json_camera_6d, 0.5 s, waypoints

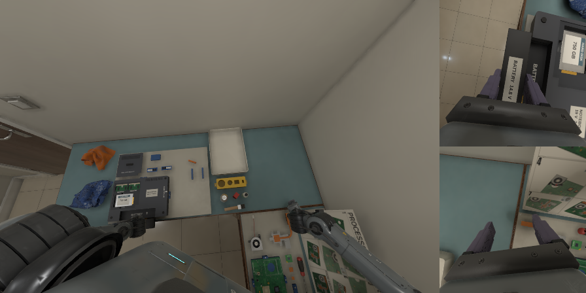R 400 327 770, 43 16 89, 42 84 -35, 80. L -477 443 838, -50 37 79, -10 -92 37, 49. Base. Head 25 68. Camera 1014, 0 -37 -93
{"right": {"position": [0.400, 0.327, 0.770], "rotation": [0.800, -0.525, -0.291, 0.421, 0.837, -0.350], "gripper": 0.080}, "left": {"position": [-0.477, 0.443, 0.838], "rotation": [-0.863, -0.108, -0.494, -0.096, -0.924, 0.370], "gripper": 0.049}, "base": [0.000, 0.000, 0.000], "head": [0.437, 1.186]}

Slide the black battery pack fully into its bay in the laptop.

{"right": {"position": [0.400, 0.327, 0.770], "rotation": [0.800, -0.525, -0.291, 0.422, 0.837, -0.350], "gripper": 0.080}, "left": {"position": [-0.477, 0.446, 0.845], "rotation": [-0.863, -0.111, -0.493, -0.094, -0.924, 0.372], "gripper": 0.040}, "base": [0.000, 0.000, 0.000], "head": [0.436, 1.186]}
